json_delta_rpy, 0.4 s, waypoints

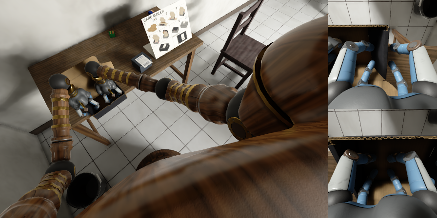R 708 63 819, 0 -1 -100, 52 85 -1, 51, tips 0 -37 177, 33 0 176, 0 33 176, -34 0 177. L 668 225 853, 0 0 -100, -86 51 0, 67, tips 0 43 179, 44 -2 179, 2 -44 179, -42 0 179. Base. Camera 87 -28 1683, 37 -20 -91, -47 -88 0

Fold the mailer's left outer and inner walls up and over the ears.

{"right": {"position": {"x": -0.6, "y": -0.6, "z": -12.0}, "rotation": {"roll": 0.8, "pitch": -0.2, "yaw": 0.3}, "grip": 0.29, "thumb": {"thumb_x": 0.0, "thumb_y": -0.2, "thumb_z": 0.9}, "index": {"index_x": 4.4, "index_y": 0.1, "index_z": 1.9}, "middle": {"middle_x": 0.0, "middle_y": 4.5, "middle_z": 2.0}, "ring": {"ring_x": -3.1, "ring_y": 0.3, "ring_z": 1.6}}, "left": {"position": {"x": -0.8, "y": 4.6, "z": -29.7}, "rotation": {"roll": 0.2, "pitch": -0.2, "yaw": 0.0}, "thumb": {"thumb_x": 0.0, "thumb_y": -0.8, "thumb_z": 0.4}, "index": {"index_x": 0.3, "index_y": 2.0, "index_z": 1.2}, "middle": {"middle_x": -1.5, "middle_y": 0.4, "middle_z": 0.0}, "ring": {"ring_x": -0.3, "ring_y": 0.0, "ring_z": 0.1}}, "base": {"forward": 0.1, "left": 0.0, "turn_left": 0.0}}
